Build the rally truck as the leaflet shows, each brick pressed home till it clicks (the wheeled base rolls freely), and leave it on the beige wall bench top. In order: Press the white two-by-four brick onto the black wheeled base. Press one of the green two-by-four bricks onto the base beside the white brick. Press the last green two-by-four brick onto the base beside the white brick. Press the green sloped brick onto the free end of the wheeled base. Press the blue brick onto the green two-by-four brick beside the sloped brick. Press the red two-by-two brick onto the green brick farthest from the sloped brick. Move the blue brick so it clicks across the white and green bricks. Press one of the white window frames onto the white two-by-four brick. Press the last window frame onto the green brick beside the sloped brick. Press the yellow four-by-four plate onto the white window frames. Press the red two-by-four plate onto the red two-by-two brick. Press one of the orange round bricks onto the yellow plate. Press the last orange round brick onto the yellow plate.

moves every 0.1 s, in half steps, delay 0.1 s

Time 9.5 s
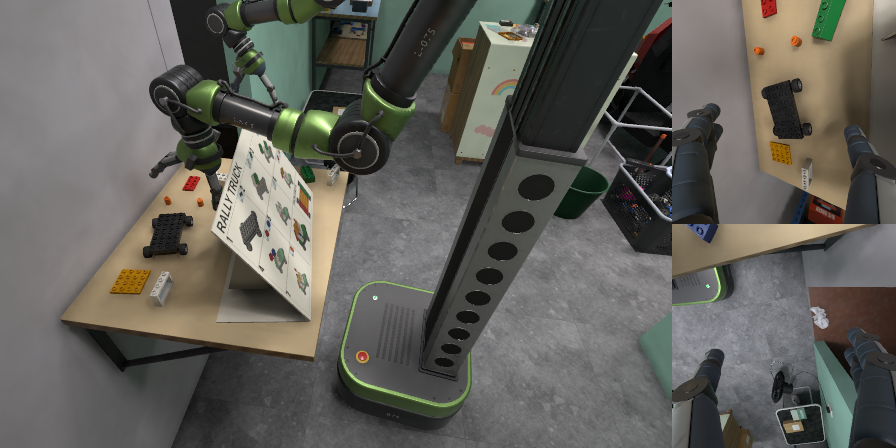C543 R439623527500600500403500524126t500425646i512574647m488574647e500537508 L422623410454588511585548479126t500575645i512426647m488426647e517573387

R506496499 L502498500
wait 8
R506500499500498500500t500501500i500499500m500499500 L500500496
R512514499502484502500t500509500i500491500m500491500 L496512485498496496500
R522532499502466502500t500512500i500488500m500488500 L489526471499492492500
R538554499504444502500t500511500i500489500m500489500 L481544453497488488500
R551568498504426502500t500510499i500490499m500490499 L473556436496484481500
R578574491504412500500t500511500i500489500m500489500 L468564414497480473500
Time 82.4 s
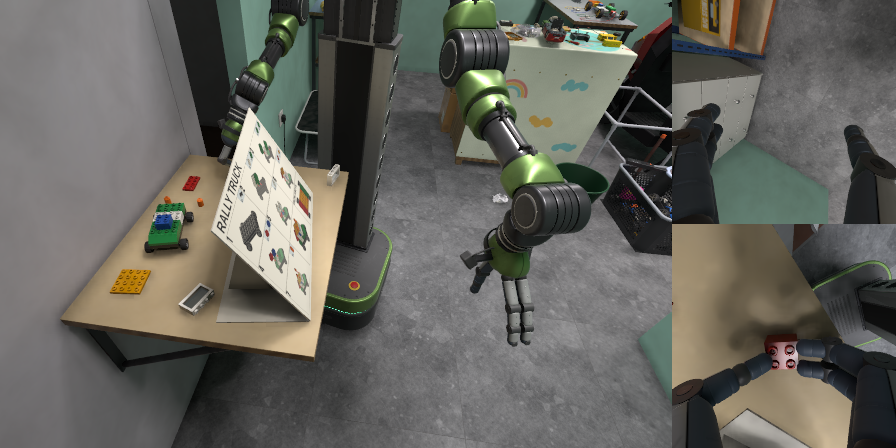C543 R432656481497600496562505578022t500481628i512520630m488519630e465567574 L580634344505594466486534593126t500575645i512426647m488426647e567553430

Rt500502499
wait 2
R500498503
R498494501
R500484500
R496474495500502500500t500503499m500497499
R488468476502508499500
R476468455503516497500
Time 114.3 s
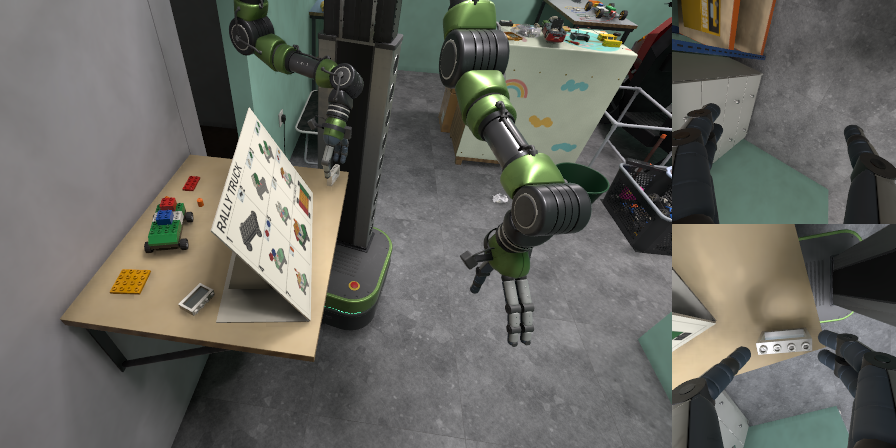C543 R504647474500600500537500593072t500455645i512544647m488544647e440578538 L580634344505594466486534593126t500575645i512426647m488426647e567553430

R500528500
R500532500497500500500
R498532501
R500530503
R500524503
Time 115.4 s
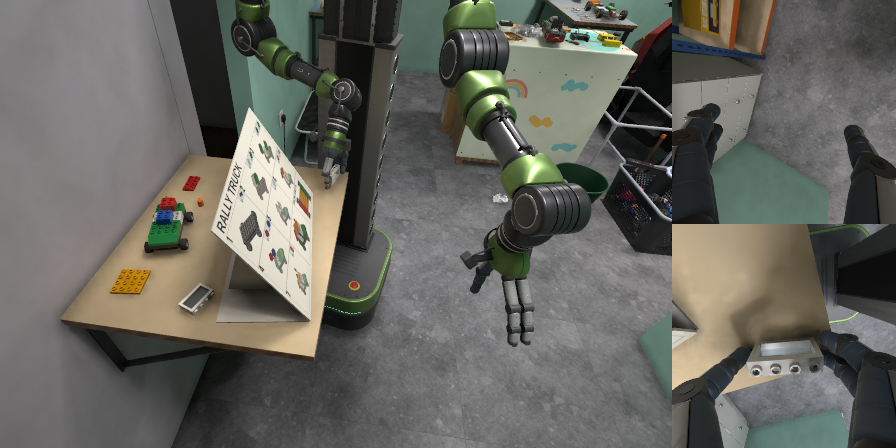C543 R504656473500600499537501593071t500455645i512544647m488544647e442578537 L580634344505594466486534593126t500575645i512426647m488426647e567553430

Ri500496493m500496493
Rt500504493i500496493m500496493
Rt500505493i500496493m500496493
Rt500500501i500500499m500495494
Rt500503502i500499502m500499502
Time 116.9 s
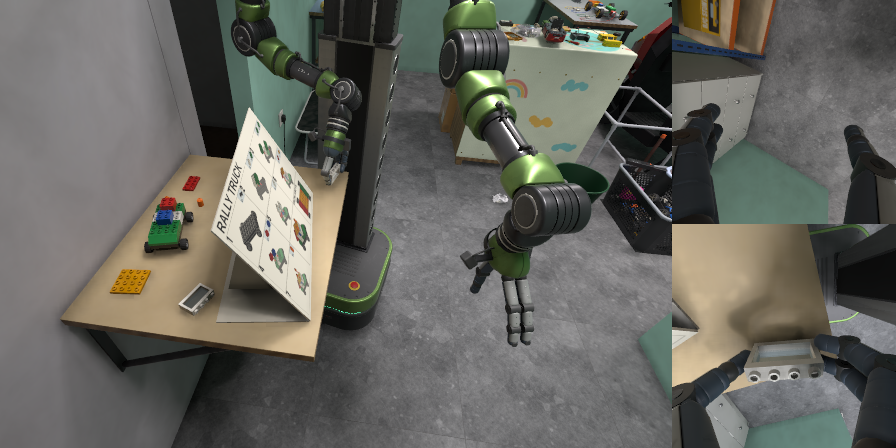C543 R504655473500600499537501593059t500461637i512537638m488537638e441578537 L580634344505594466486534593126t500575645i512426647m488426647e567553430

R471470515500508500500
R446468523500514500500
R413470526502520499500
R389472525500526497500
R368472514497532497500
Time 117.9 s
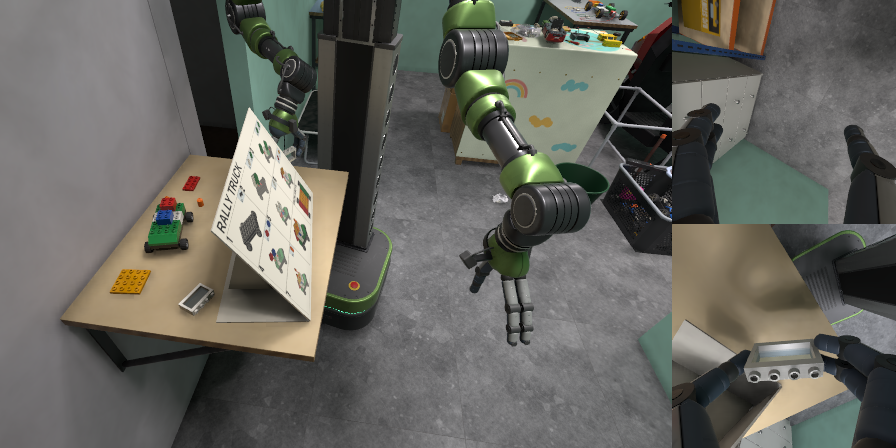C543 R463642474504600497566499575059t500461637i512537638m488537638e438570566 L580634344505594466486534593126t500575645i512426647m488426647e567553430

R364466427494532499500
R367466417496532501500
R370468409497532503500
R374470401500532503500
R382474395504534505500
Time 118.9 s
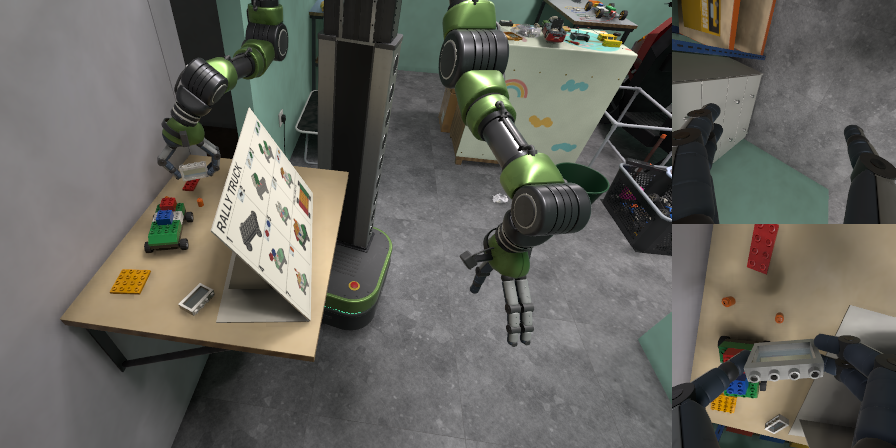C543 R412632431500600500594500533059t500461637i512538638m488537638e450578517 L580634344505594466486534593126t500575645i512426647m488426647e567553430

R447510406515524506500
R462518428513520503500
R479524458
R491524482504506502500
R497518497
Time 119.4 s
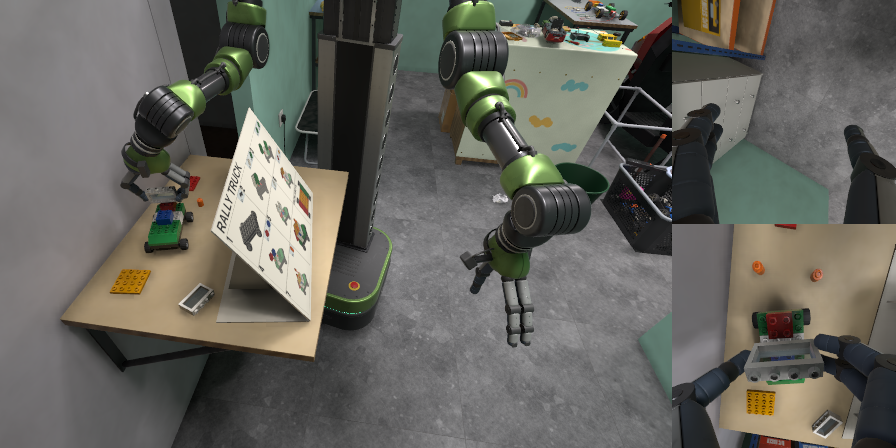C543 R402635414498599511598500518059t500461637i512538638m488537638e443572495 L580634344505594466486534593126t500575645i512426647m488426647e567553430

hold
R500502503
hold
hold
R498506504497500500500
R497512505
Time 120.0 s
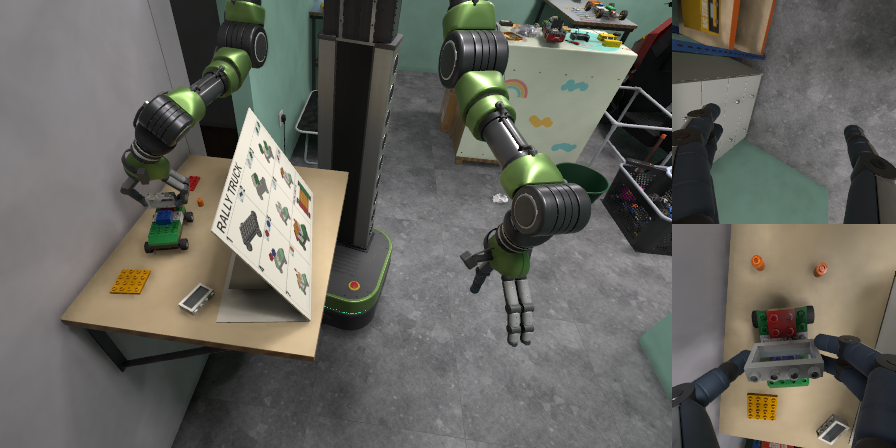C543 R402637414497599511598501518059t500461637i512538638m488537638e443572494 L580634344505594466486534593126t500575645i512426647m488426647e567553430

R497514505
hold
R500504503
hold
hold
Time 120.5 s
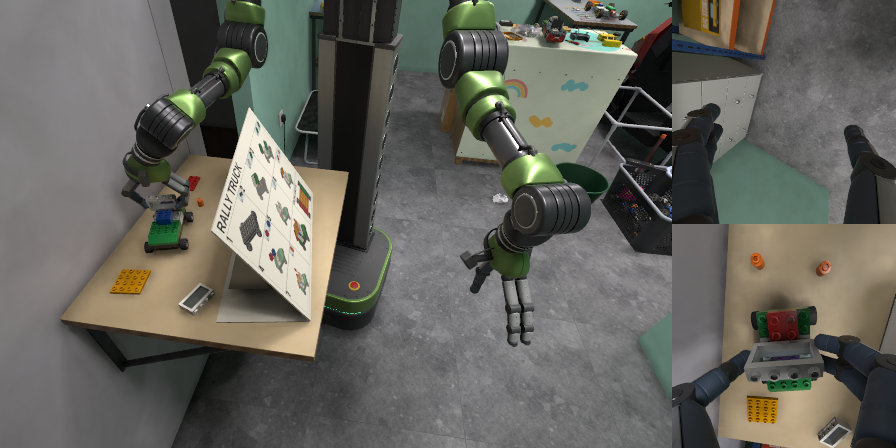C543 R402640414497599510598501518059t500461637i512538638m488537638e443572495 L580634344505594466486534593126t500575645i512426647m488426647e567553430

R500498500
R500498500
R500498500497500500500
R498502501492500499500
R498504504485500497500
R499504506482500497500
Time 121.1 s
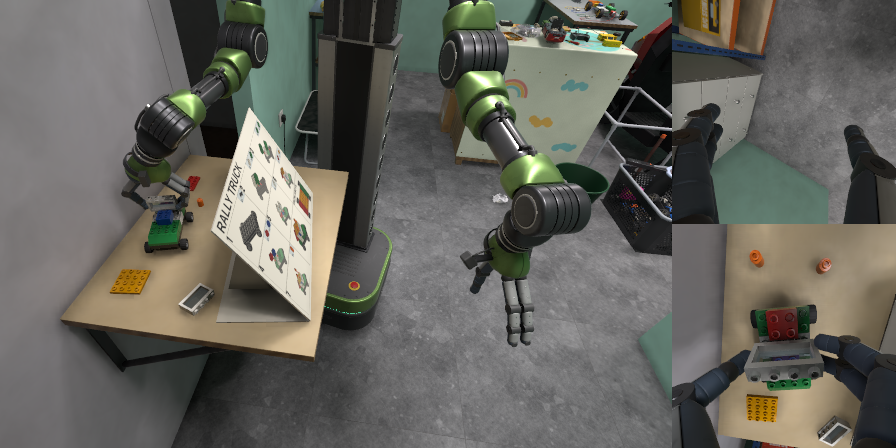C543 R402640414497600508598501517059t500461637i512538638m488537638e444572496 L580634344505594466486534593126t500575645i512426647m488426647e567553430

R499504508479500496500
R499508506479500496500
R498514507479500496500
R498514504
R500510503
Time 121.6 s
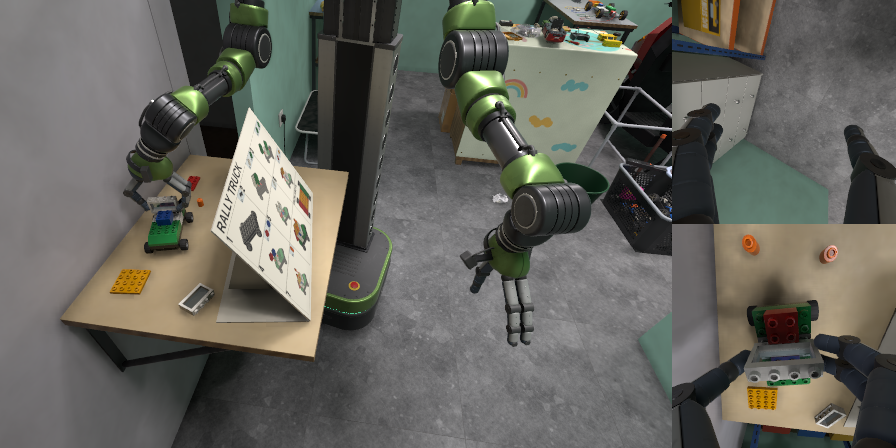C543 R402642414500600493598501517059t500461637i512537638m488537638e445575504 L580634344505594466486534593126t500575645i512426647m488426647e567553430

R500508503
R500508503
R500508503
R500508503
hold
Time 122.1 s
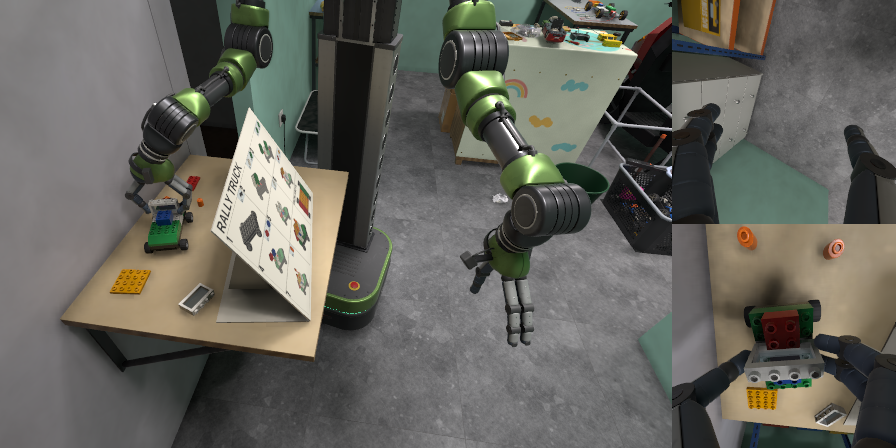C543 R402644414500600491598501517058t500462637i512538638m488537638e445575504 L580634344505594466486534593126t500575645i512426647m488426647e567553430

hold
hold
hold
hold
hold
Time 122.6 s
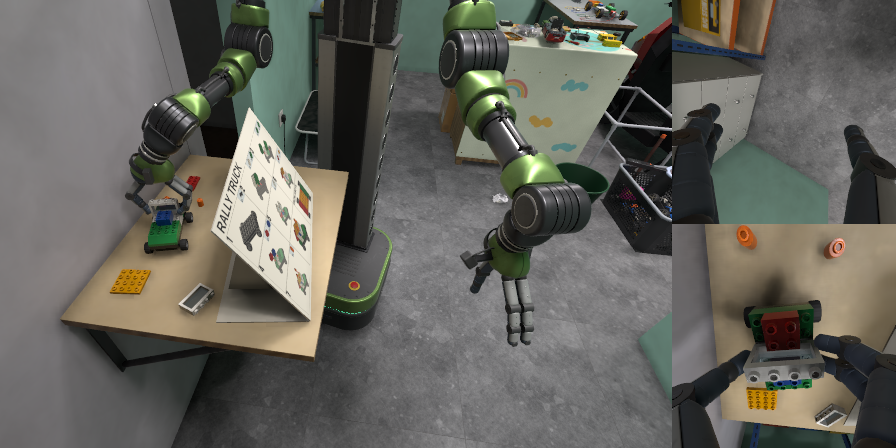C543 R402644414500600491598501517058t500462637i512538637m488537638e445575504 L580634344505594466486534593126t500575645i512426647m488426647e567553430

hold
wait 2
R499506506t500506499i500494498
Rt500514497i500489497m500491498
R499508506t500522493i500482495m500484496
R501510504t500525492i500480495m500482496
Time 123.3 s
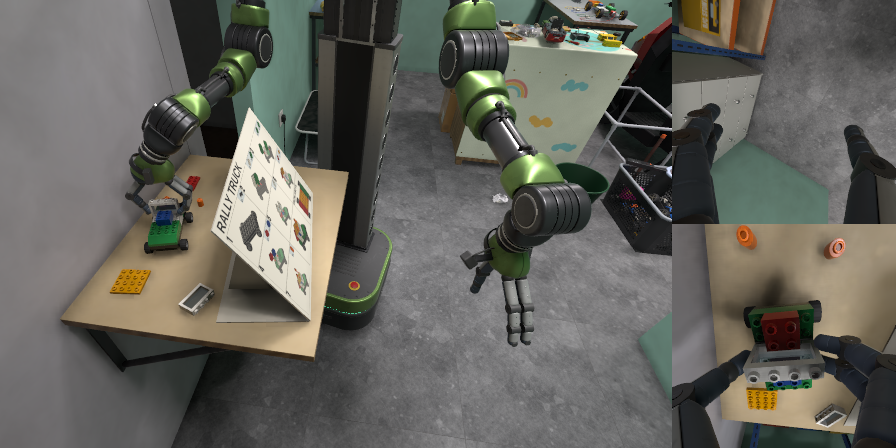C543 R402644414500600491598501517057t500463636i512537637m488536637e445575504 L580634344505594466486534593126t500575645i512426647m488426647e567553430

R502510506502500499500t500524491i500480494m500483495
R502510506504500499500i500479494m500487497
R503514507507500499500i500478494m500495499
R505518506507500499500t500522493i500477494
R506522508507500499500
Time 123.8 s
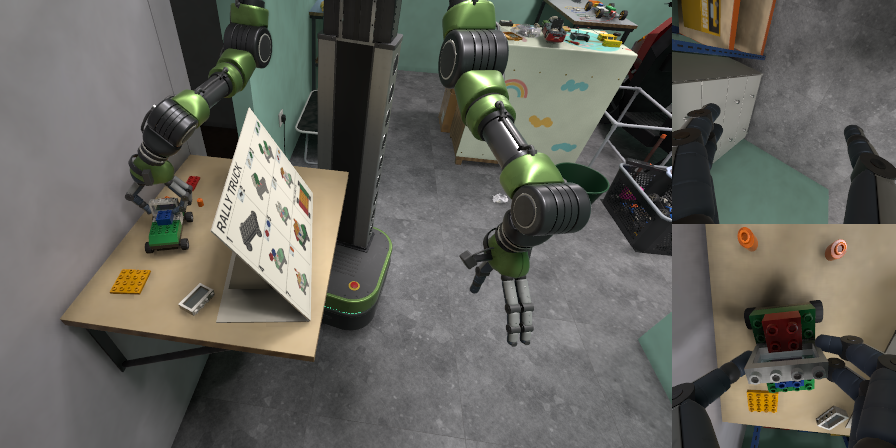C543 R402645414500600493599501517050t500465635i512538636m488527636e444574503 L580634344505594466486534593126t500575645i512426647m488426647e567553430

R506522508507500499500
R506522508
Rt500522492i500480496m500491497
hold
hold
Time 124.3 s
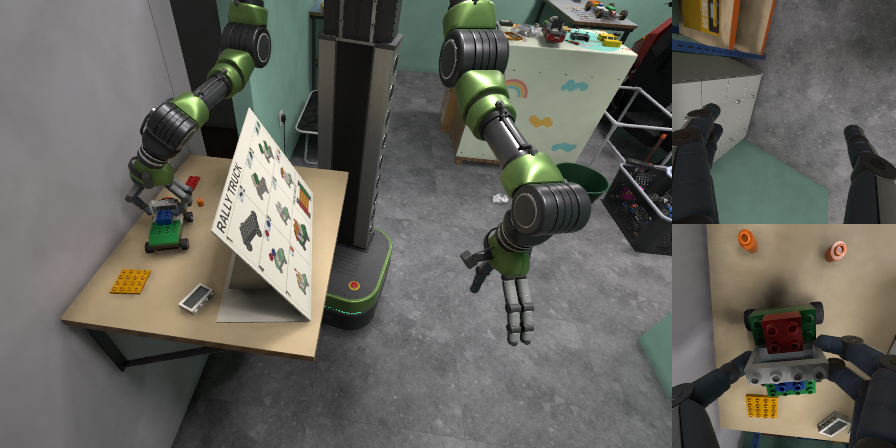C543 R402645414500600496599501517050t500465634i512538636m488526635e444574501 L580634345505594466486534593126t500575645i512426647m488426647e567553430

hold
hold
hold
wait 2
R508520509504500499500
R508522509507500499500
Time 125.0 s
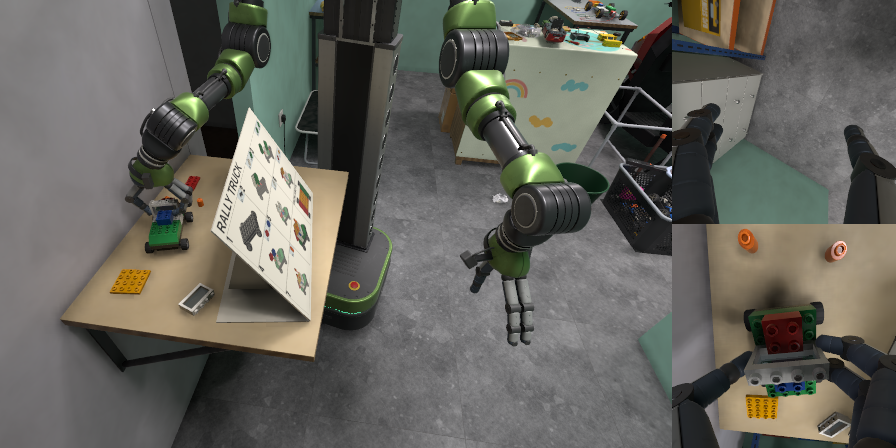C543 R402646414500600496599501517050t500465634i512539635m488525635e444574500 L580634344505594466486534593126t500575645i512426647m488426647e567553430

R508524509507498499500
R508526509507498499500
R508526509
R508524509504500499500
hold
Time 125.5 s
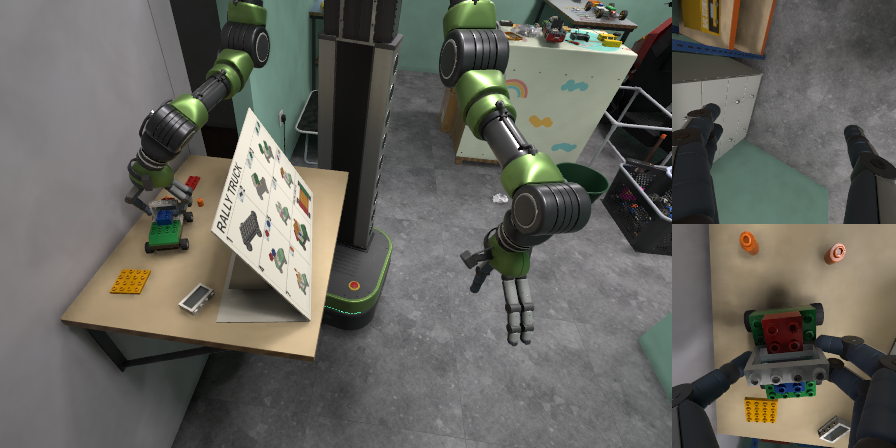C543 R402646414500600500598500518050t500465634i512538635m488525634e444573498 L580634345505594466486535593126t500575645i512426647m488426647e567553430

hold
hold
R506522511t500521494m500494499
R505510509t500510497i500490499m500497499
R505498506t500500501i500500501m500500501
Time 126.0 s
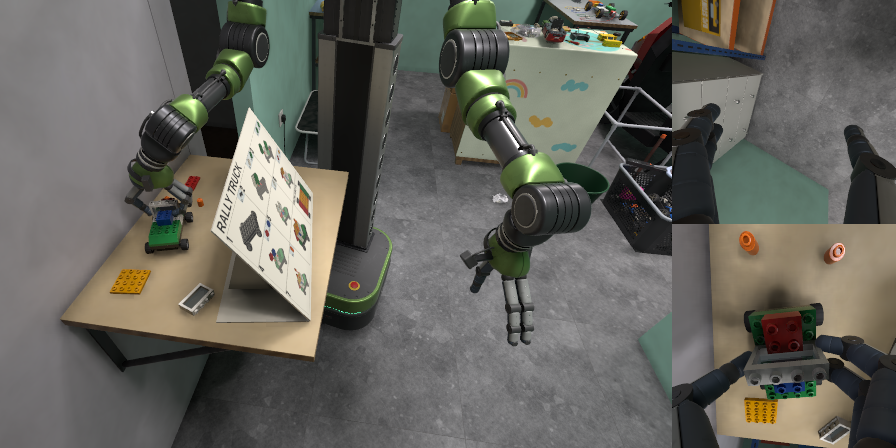C543 R402646414500600500598500517050t500465634i512538635m488525634e444573498 L580634344505594466486535593126t500575645i512426647m488426647e567553430

R504496505500500500500t500499503i500501503m500502500
R503496503t500498505i500503505m500503500
Rt500498506i500502505m500504499
R501494504t500496509i500507508m500513502
R500486503t500494508i500504506m500518511
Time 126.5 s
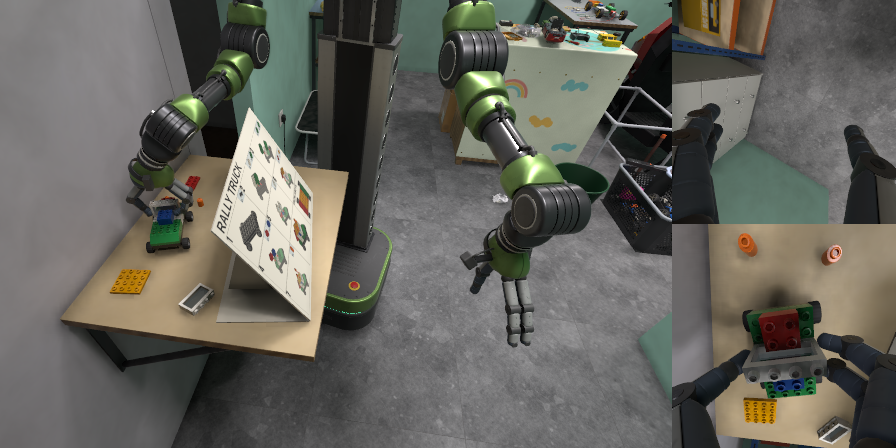C543 R402645414500600501598500517058t500460640i512542641m488528634e444573499 L580634344505594466486534593126t500575645i512426647m488426647e567553430

R500472503t500492506i500501505m500514511
R500456500t500489502i500504502m500512509
R501444494t500494500i500503501
R510450471t500498499
R523462448m500501500
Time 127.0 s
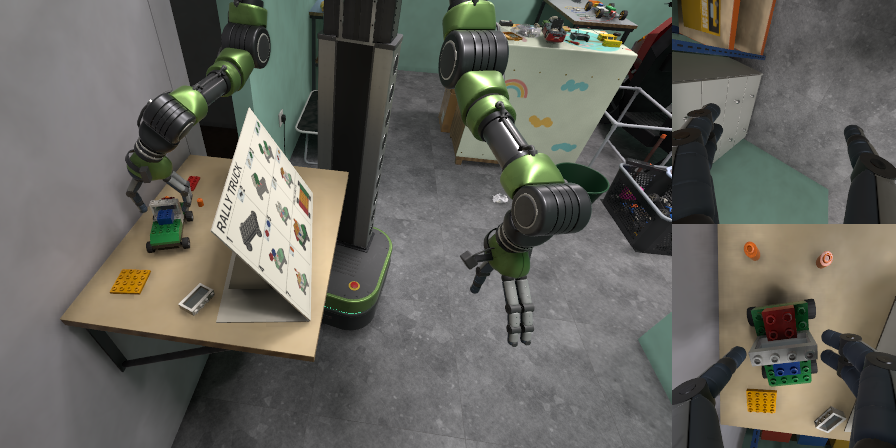C543 R403638414500600500598500517083t500449646i512549647m488549647e444573499 L580634344505594466486534593126t500575645i512426647m488426647e567553430

R532476438
R536486443499500498500
R530492458
R524496473
R513496487
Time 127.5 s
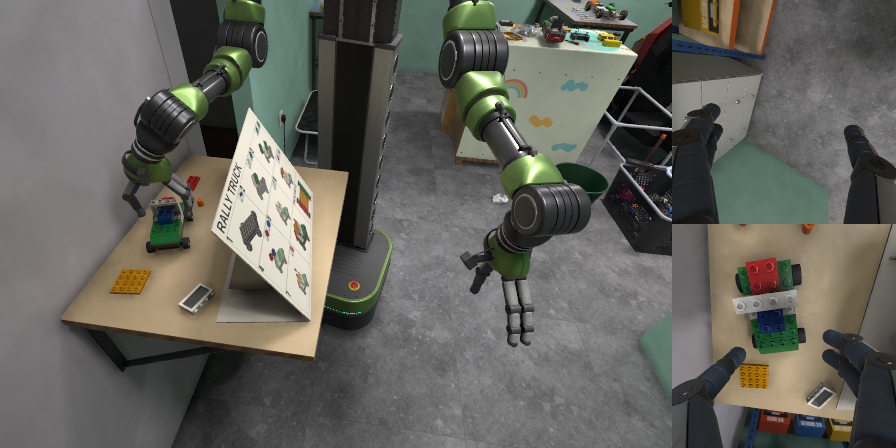C543 R409633402500600500598500517082t500450646i512549647m488549647e444569489 L580634344505594466486534593126t500575645i512426647m488426647e567553430

hold
R500498500
hold
hold
hold
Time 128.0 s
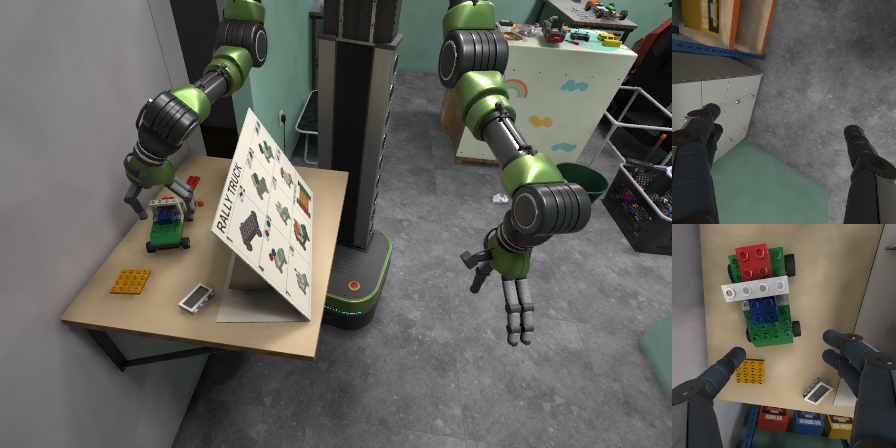C543 R410633400500600500598500517082t500450646i512549647m488549647e445569488 L580634344505594466486534593126t500575645i512426647m488426647e567553430

R500494503 L500492503
R498480504e499480496 L500480503e501478494
R498466504e499462496 L498464504e501460494
R500454503e499448496 L498452504e499446493
R500458503e499452496 L498454504e501448494
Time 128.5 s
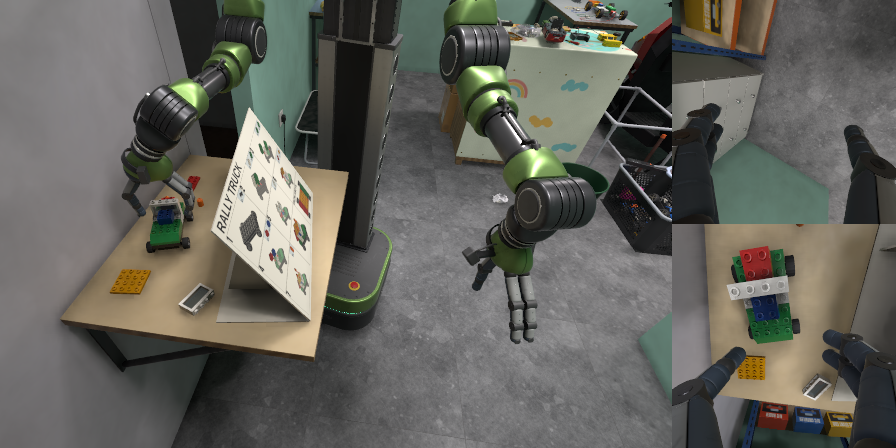C543 R410628400500600500598500517082t500450646i512549647m488549647e445564489 L580629344505594466486534593126t500575645i512426647m488426647e567549430

R500470503e499466496 L498468504e501462494
hold
L500494503
hold
hold
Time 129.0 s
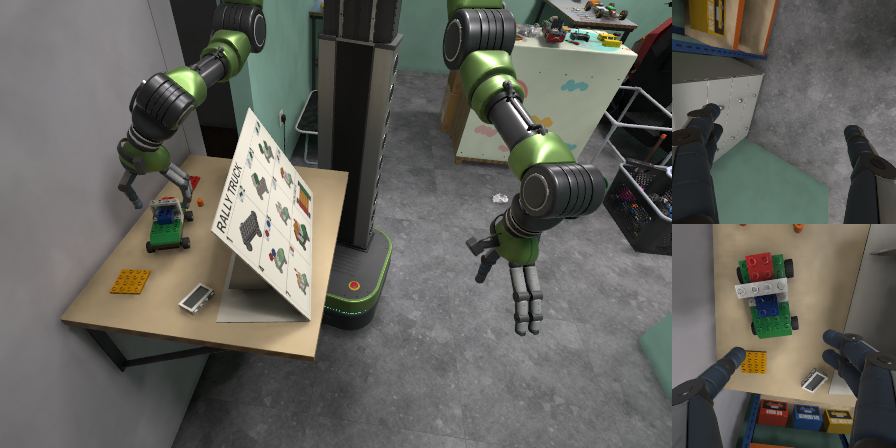C543 R410625400500600500598500517082t500450646i512549647m488549647e445560488 L580626344505594466486534593126t500575645i512426647m488426647e567545430

hold
hold
B501500500
B506501500
B516501500
B527502500
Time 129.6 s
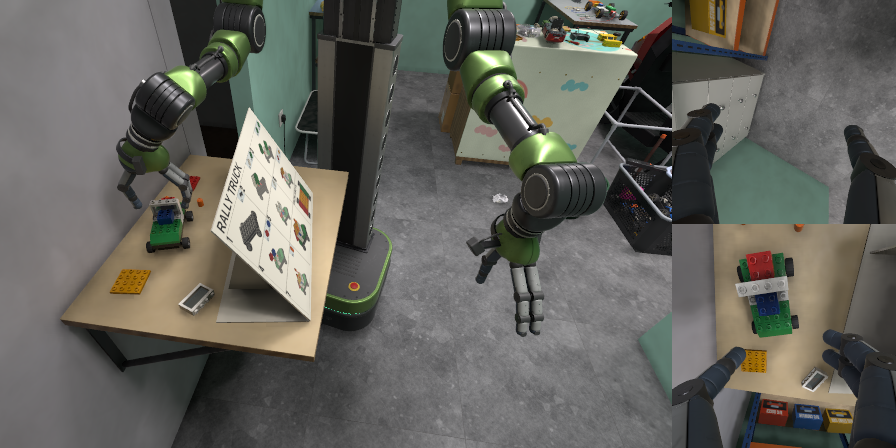C543 R410624399500600499598500517082t500450646i512549647m488549647e444560485 L580625342505594466486535593126t500575645i512426647m488426647e567544427

B536503500
B542503500
B545503500
B544503500
B541503500
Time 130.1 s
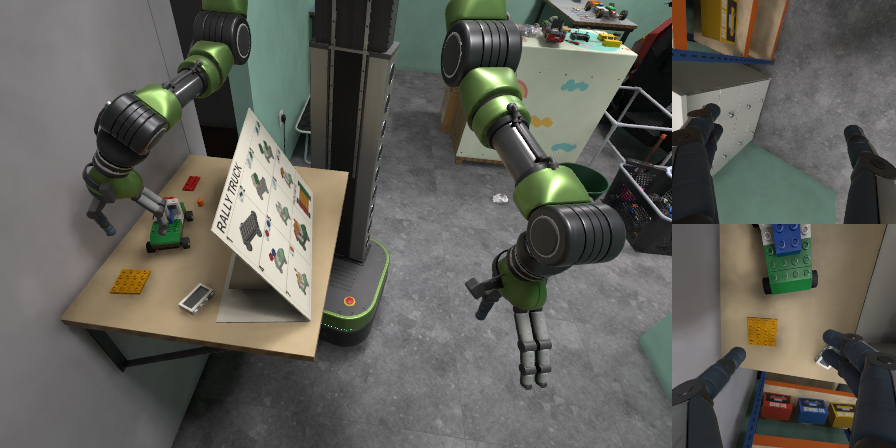C543 R404625375500600500598500517082t500450646i512549647m488549647e438560463 L573626319505594466486534593126t500575645i512426647m488426647e561544405

B535503500
B527502500
B517501500
B507501500
hold
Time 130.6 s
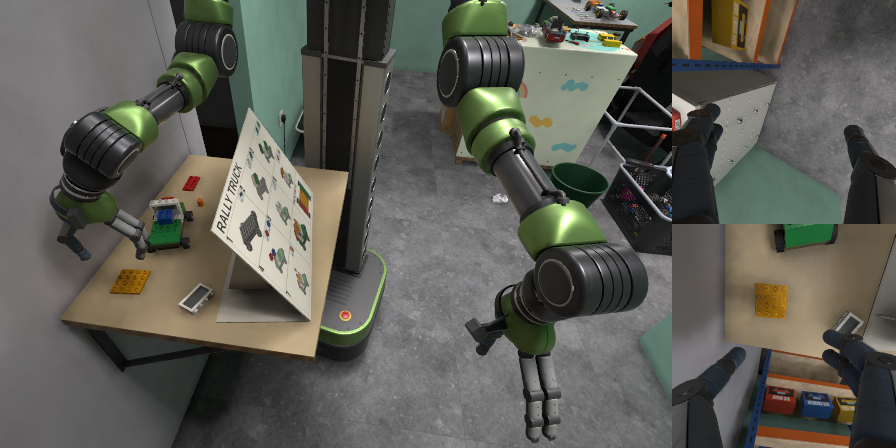C543 R401625363500600500598500517082t500450646i512549647m488549647e435561452 L571626306505594466486534593126t500575645i512426647m488426647e558545394

hold
hold
hold
hold
hold
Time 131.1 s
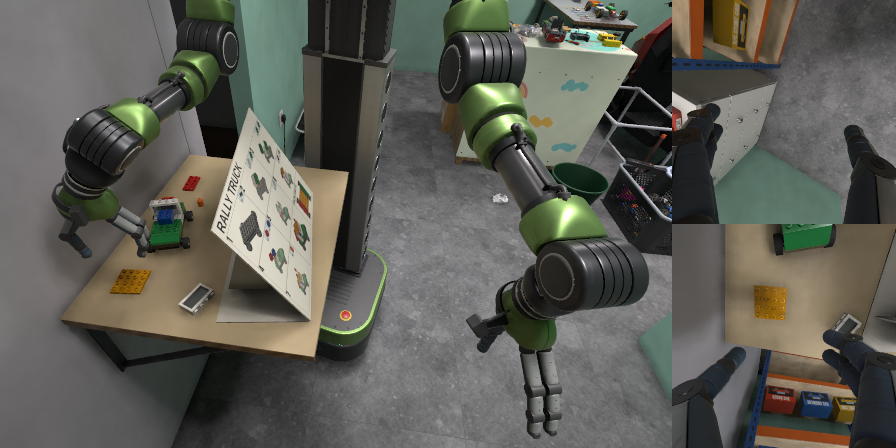C543 R401625364500600500598500517082t500450646i512549647m488549647e435560451 L571625307505594466486534593126t500575645i512426647m488426647e558544393

hold
hold
hold
hold
hold
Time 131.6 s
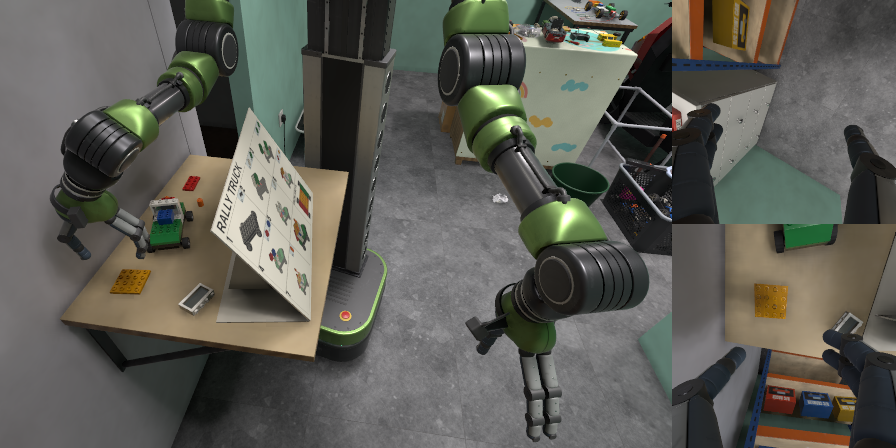C543 R401625364500600500598500517082t500450646i512549647m488549647e435561452 L571625307505594466486534593126t500575645i512426647m488426647e558545393

hold
Rt500499500i500501500m500501500
Rt500493501i500508501m500507501
Rt500484501i500516501m500516501
Rt500479500i500520500m500521500
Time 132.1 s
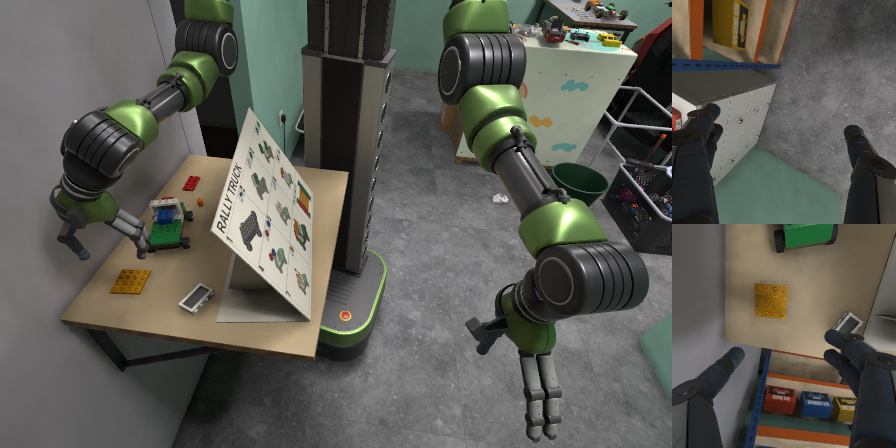C543 R401625363500600500598500517096t500443647i512556648m488556648e435561452 L571626307505594466486534593126t500575645i512426647m488426647e558545393

Rt500485500m500514500
Rt500490499i500511499m500511499
Ri500506499
hold
hold
R513508503500488500500t500508500i500492500m500491500
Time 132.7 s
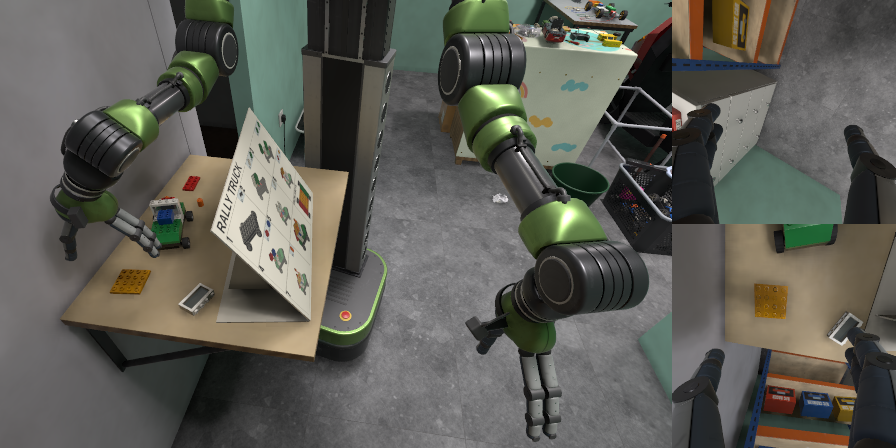C543 R401625363500600500598500517126t500425646i512574647m488574647e435560451 L571626307505594466486534593126t500575645i512426647m488426647e558545393

R527516501500476500500t500512500i500488500m500488500
R540526501500466500500i500489499m500489499
R543530499500460500500t500510499i500490499m500490499
R546532499499458498500t500510500i500489500m500489500
R546530499497458497500t500511500i500489500m500489500
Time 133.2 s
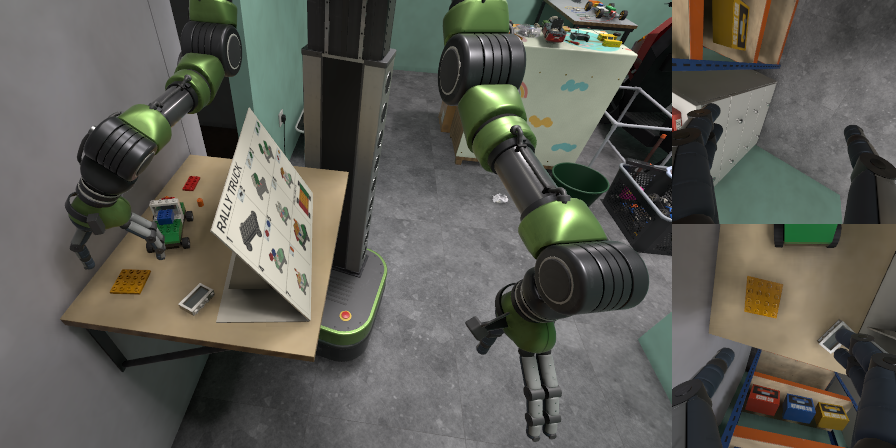C543 R408629363500600500593500537102t500440646i512559646m488559647e438562455 L571625307505594466486534593126t500575645i512426647m488426647e558545393

R546530499495460497500t500503500i500497500m500497500
R546528499493460495500t500513500i500490500m500490500
R547528501492460493500t500501500i500499500m500499500
R547528501491462492500t500512500i500490500m500490500
R548528499491462492500t500498500i500501500m500501500
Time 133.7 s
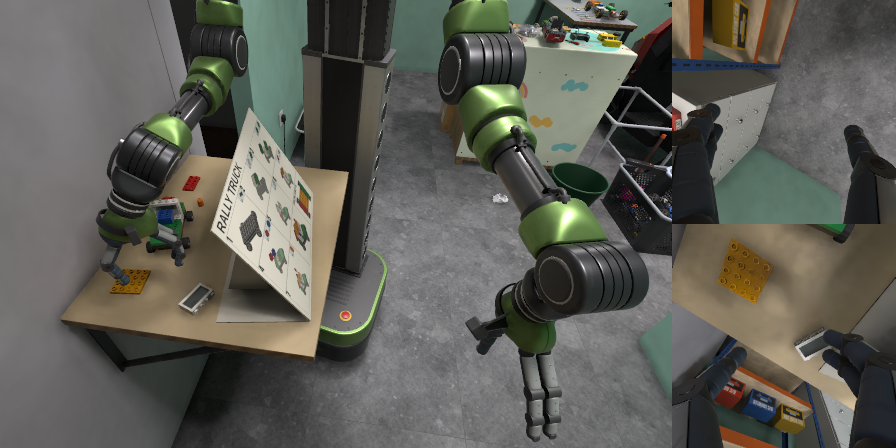C543 R418636362504600497577499564080t500451646i512548647m488548647e440565460 L571625307505594466486534593126t500575645i512426647m488426647e558545393

R547528498491462492500
R547528498491462492500
R544530498491464492500
R543532499492466491500
R538532500492468491500
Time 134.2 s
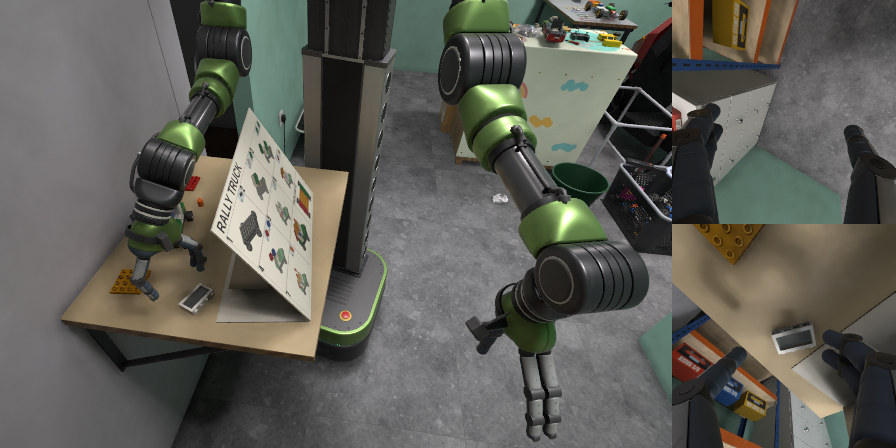C543 R428642361510599494558499581081t500450646i512549647m488549647e441566463 L571625307505594466486534593126t500575645i512426647m488426647e558545393

R527530501495478494500
R514524502496488495500
R504516502
hold
hold
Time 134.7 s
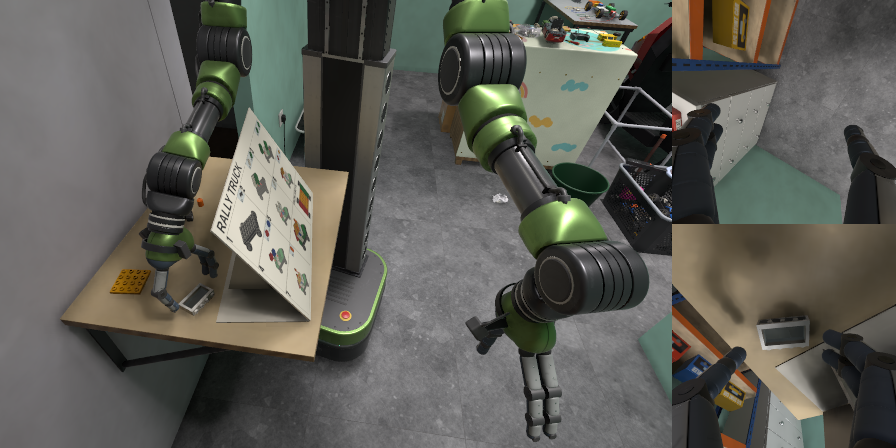C543 R433648361515599492545500589082t500450646i512549647m488549647e441565463 L571625307505594466486534593126t500575645i512426647m488426647e558545393

hold
R498508504
R498518504
R498528504
R500532503
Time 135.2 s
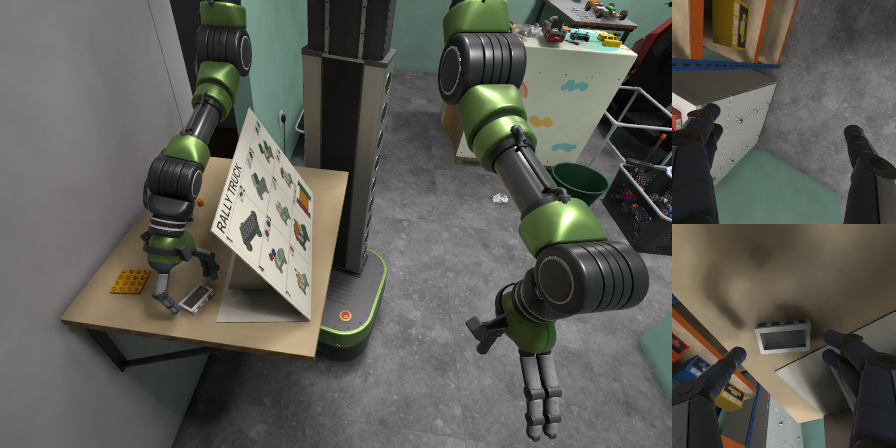C543 R433651361516598492545500589082t500450646i512549647m488549647e440565462 L571625307505594466486534593126t500575645i512426647m488426647e558545393

R500528503
R500520503
R500512503
hold
hold
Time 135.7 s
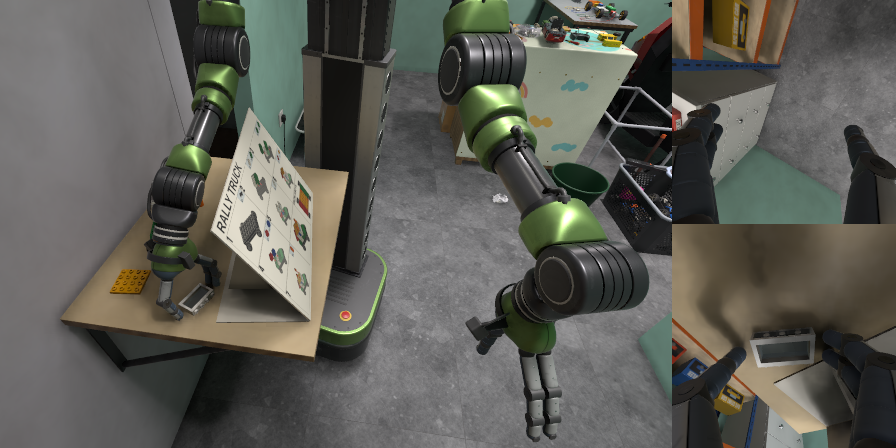C543 R433656361516598492545500589082t500450646i512549647m488549647e440564460 L571625307505594466486534593126t500575645i512426647m488426647e558545393

hold
Rt500503500i500495500m500495500
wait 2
Rt500504499i500495500m500495500
Ri500495500m500495500
Rt500504500i500495500m500495500
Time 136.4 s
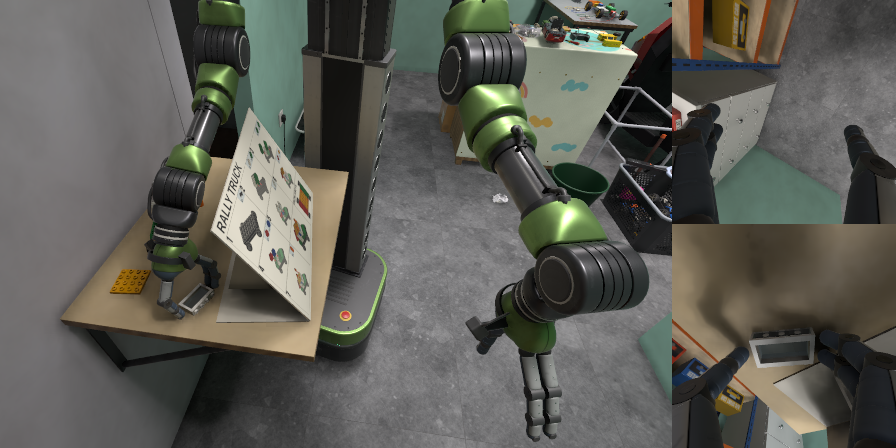C543 R433656361516598492545500589071t500455645i512544646m488542647e440564460 L571625307505594466486534593126t500575645i512426647m488426647e558545393

Rt500505500i500495500m500495500
Rt500505500i500495500m500495500
Rt500505500i500495500m500495500
Rt500501500i500495500m500499500
Ri500495500
Rt500499500i500495500
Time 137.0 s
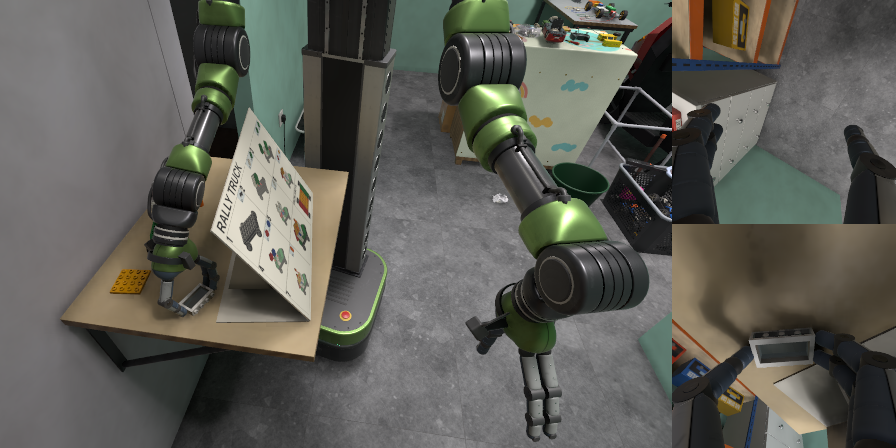C543 R433656361516598492545500589062t500459645i512538646m488538647e440564460 L571625307505594466486534593126t500575645i512426647m488426647e558545393

Ri500495500
Ri500495500
Ri500499500
Rt500504500i500498500m500497500
Rt500508499i500496499m500495499
Rt500510499i500493499m500493499
hold
Rt500509499i500491499m500492499
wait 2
R498486501
R497472505
R494458521501506502500
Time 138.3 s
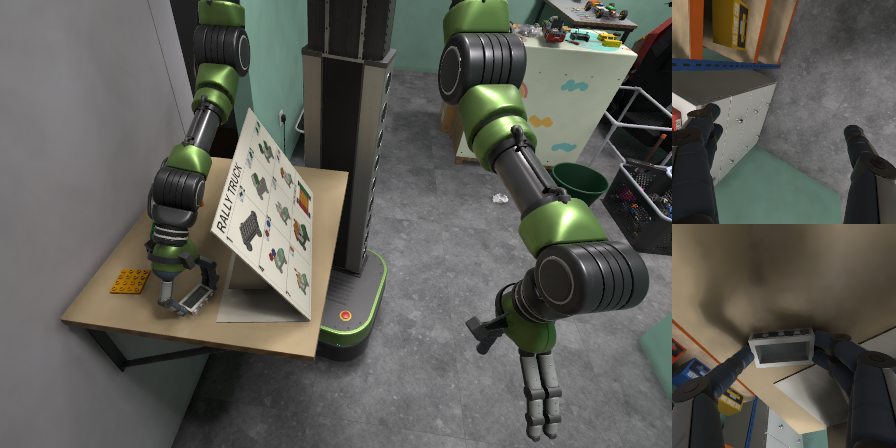C543 R433655361516598492545500589059t500461645i512537646m488537647e440564460 L571625307505594466486534593126t500575645i512426647m488426647e558545393

R490448544503516503500
R484440569505526506500
R479434594506534508500
R474432614509542508500
R472432628510548510500
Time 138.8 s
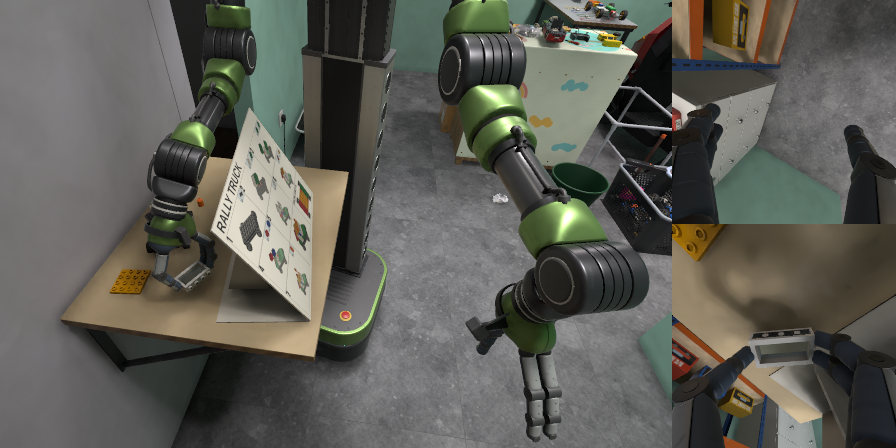C543 R431644371512599493556499583059t500460645i512537646m488537647e442568474 L571626307505594466486534593126t500575645i512426647m488426647e558545393

R471434636512550508500
R472438641512552506500
R473446645513554503500
R476456648513554503500
R477468653511554501500
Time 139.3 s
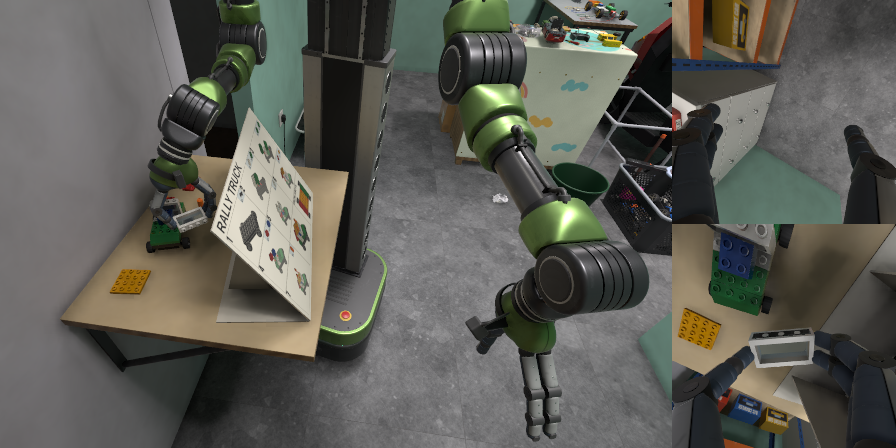C543 R424629403505600498585497553059t500460645i512537646m488537647e444570502 L571625307505594466486534593126t500575645i512426647m488426647e558544393

R479482656507556499500
R483498657502558499500
R485516656499558498500
R488534654493560501500
R488548651490562503500
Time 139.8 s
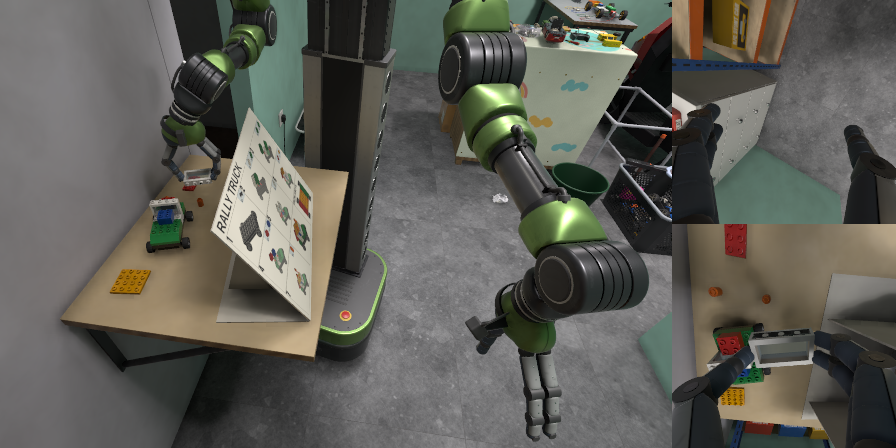C543 R420628436505600498599495513059t500460645i512537646m488537647e449563527 L571625307505594466486534593126t500575645i512426647m488426647e558544393

R492562646487562506500
R492570637485560507500
R493578622486554508500
R495580602488548507500
R496576575491536508500
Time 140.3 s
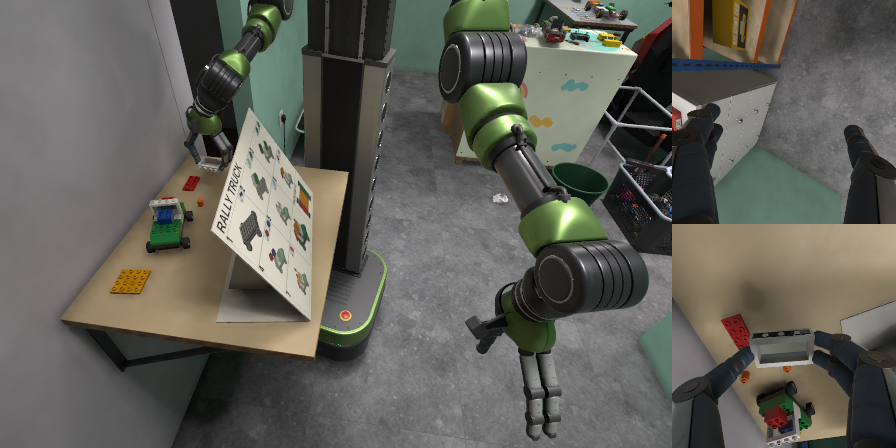C543 R418640463498599488596498473059t500460645i512537646m488537647e457554543 L571625307505594466486534593126t500575645i512426647m488426647e558544393

R497570551494524505500
R497556528
R497540513498506501500
R498522504
hold
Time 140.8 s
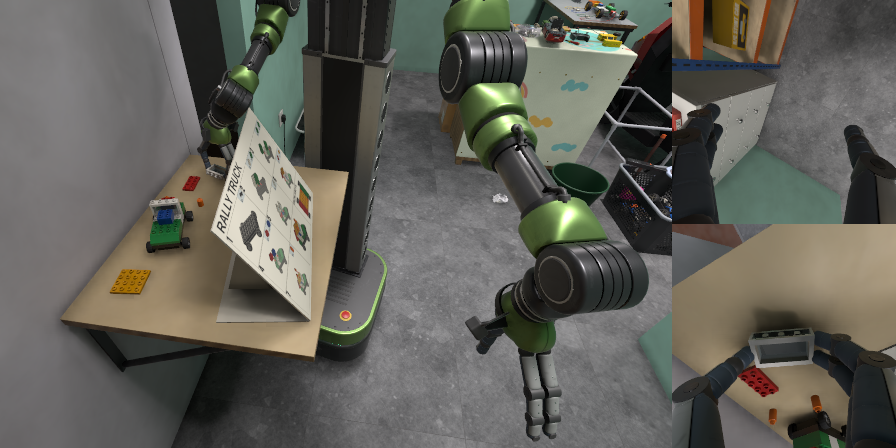C543 R417655473492598484590500456059t500460645i512537646m488537647e460554543 L571625307505594466486534593126t500575645i512426647m488426647e558544392

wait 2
Rt500507499i500494499m500494499
Rt500502500i500498500m500498500
Rt500499500i500501500m500501500
Rt500498500i500502500m500502500
Rt500497500i500504500m500504500
Rt500496500i500505500m500505500
Rt500491500i500512500m500511500
